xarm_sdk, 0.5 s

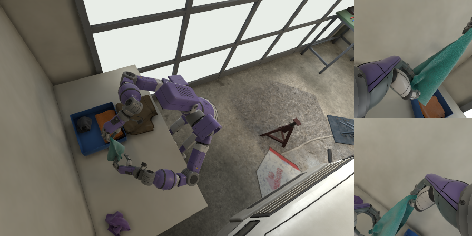R 609 -35 448, 37 9 -92, 93 0 37, 0, tips 16 44 122, 22 55 125, 4 54 125, -13 51 122. L 600 25 259, -20 -91 -37, -98 21 1, 37, tips 15 -21 124, 21 -73 125, 4 -73 125, -13 -74 122. Base. Camera 680 404 1469, -38 -30 -87, -79 59 15
right.set_servo_cartesian([608.5, -35.1, 447.9, 158.1, -5.0, 92.1])
right.set_gripper_position(0)
right.move_thumb(16.0, 43.9, 122.0)
right.move_index(21.8, 55.0, 125.0)
right.move_middle(4.4, 53.9, 124.6)
right.move_ring(-12.8, 50.9, 121.7)
left.set_servo_cartesian([600.4, 24.9, 259.2, 179.0, -68.4, -101.4])
left.set_gripper_position(331)
left.move_thumb(15.1, -20.8, 124.3)
left.move_index(20.8, -73.4, 125.2)
left.move_middle(4.1, -73.1, 125.2)
left.move_ring(-12.7, -73.6, 121.9)
base.move(0.0, 0.0, 0.0)

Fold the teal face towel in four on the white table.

right.set_servo_cartesian([608.4, -34.9, 448.1, 158.1, -5.0, 92.1])
right.move_thumb(17.6, 61.7, 113.6)
right.move_index(20.1, 41.0, 118.8)
right.move_middle(4.1, 49.8, 122.6)
right.move_ring(-12.8, 50.8, 121.7)
left.set_servo_cartesian([598.9, 21.7, 257.4, 179.0, -68.4, -101.4])
left.set_gripper_position(330)
left.move_thumb(15.2, -20.5, 124.4)
left.move_index(21.3, -73.3, 125.3)
left.move_middle(4.1, -73.6, 125.2)
left.move_ring(-12.7, -73.5, 121.9)
base.move(-0.1, -0.1, 0.0)
